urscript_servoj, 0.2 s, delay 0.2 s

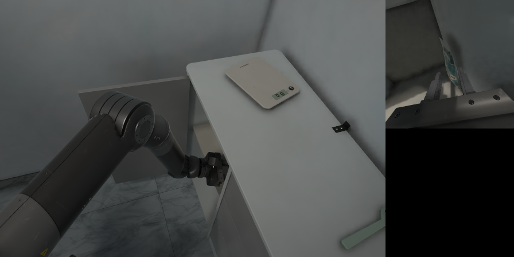R joints -1 81 -7 83 -116 63 -11, 730 -231 152, 49 -84 -23, -86 -51 -1, 39. Camera 234 -256 983, 56 25 -79, 46 -89 5
servoj([-0.0115, 1.4056, -0.1164, 1.4561, -2.0246, 1.1064, -0.1981])
rq_move(165)

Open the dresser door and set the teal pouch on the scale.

servoj([0.0036, 1.4189, -0.1256, 1.4239, -2.0307, 1.0866, -0.2088])
